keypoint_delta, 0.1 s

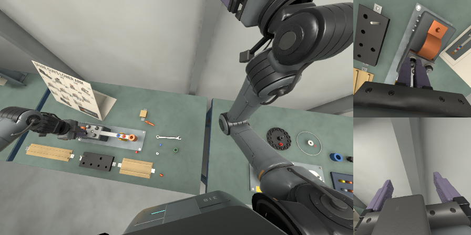R 154 159 369, -21 14 97, 98 0 21, 94. L -541 675 124, 0 100 0, -11 0 99, 12. Base. Camera 827, 0 95 31, 100 0 0

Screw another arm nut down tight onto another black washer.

R500500500 L501500500511500486489500513 B500500500
